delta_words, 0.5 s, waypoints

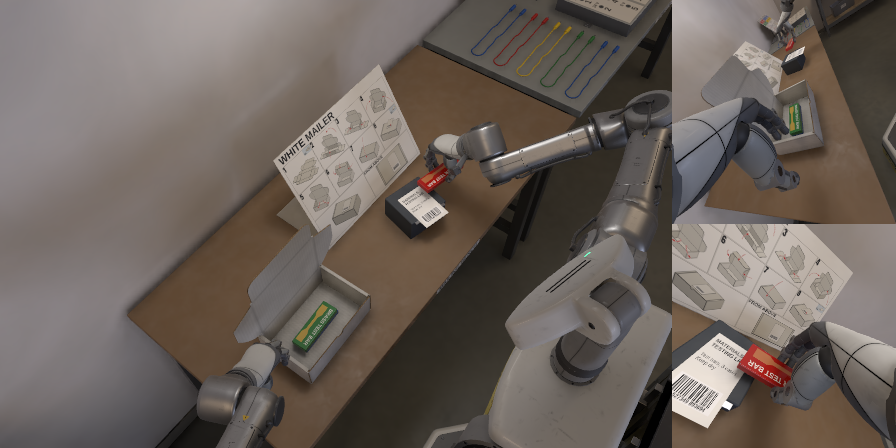R 193 1257 1013, 0 100 1, -61 -1 79, 37, tips 14 24 134, 26 77 135, 7 77 135, -11 47 60. L -211 1213 449, 2 100 6, -29 6 -95, 62, tips 12 -12 134, 26 -90 136, 7 -90 136, -11 -43 71. Base. Camera 1376, -6 82 56, 100 7 0

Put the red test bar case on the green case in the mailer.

R left 121 up 7 near 154 ccw 6 close 14t500520495i499489498m499491497r500500500 L near 1 tipaway 0 close 1t500500500i500500500r500500500 B500500500
